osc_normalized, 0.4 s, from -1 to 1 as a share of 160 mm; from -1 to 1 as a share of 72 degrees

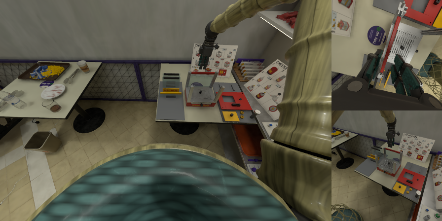R 898 -268 283, 0 0 -100, -100 1 0, 34. Base. Camera 123 1 767, 58 1 -81, 1 -100 0

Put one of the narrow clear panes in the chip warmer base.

[0.016, 0.595, 0.004, 0.007, -0.011, -0.007, 0.40, 0.000, 0.000, 0.000]
